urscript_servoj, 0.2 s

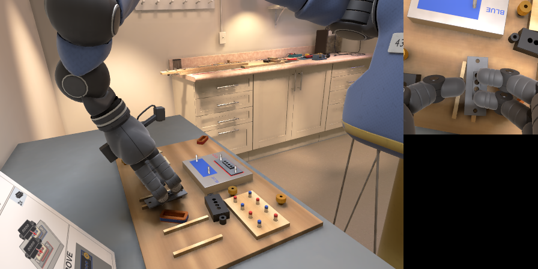R joints 114 20 -126 98 -73 39 58, 684 -122 33, -40 -8 -92, -19 98 0, 11, tips 0 -18 159, 15 17 160, -15 15 159. Torso joints 607. Camera 749 333 319, -30 -89 -36, -94 34 -6
servoj([1.9814, 0.3560, -2.2010, 1.7148, -1.2731, 0.6741, 1.0160])
rq_move(236)
set_thumb([0.000, -0.018, 0.159])
set_index([0.015, 0.017, 0.160])
set_middle([-0.015, 0.015, 0.159])
set_torso([0.607])

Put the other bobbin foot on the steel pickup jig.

servoj([1.9774, 0.3461, -2.2007, 1.7031, -1.2758, 0.6784, 1.0139])
rq_move(233)
set_thumb([0.000, -0.017, 0.159])
set_index([0.015, 0.016, 0.160])
set_middle([-0.015, 0.017, 0.161])
